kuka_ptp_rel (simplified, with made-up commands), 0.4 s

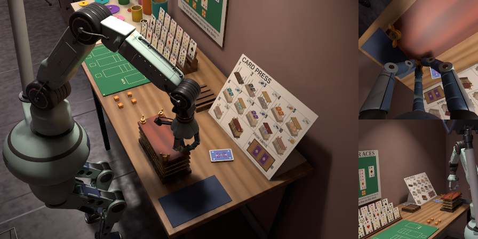R joints 50 24 93 10 58 -79, 325 -387 144, 1 2 -100, 92 40 2, 10, tips 0 -11 146, 14 6 146, -11 7 146. Torso joints 228. Base. Camera -50 -1092 1079, 32 63 -71, 89 -45 0

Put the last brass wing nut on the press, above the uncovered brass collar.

PTP_REL {A1 0.09, A2 -1.39, A3 -0.96, A4 -0.72, A5 2.13, A6 0.97}
GRIP(13.3)
SET_thumb({thumb_x 0.0, thumb_y -9.6, thumb_z 3.8})
SET_index({index_x 16.0, index_y 4.4, index_z 7.0})
SET_middle({middle_x -12.3, middle_y 5.9, middle_z 6.2})
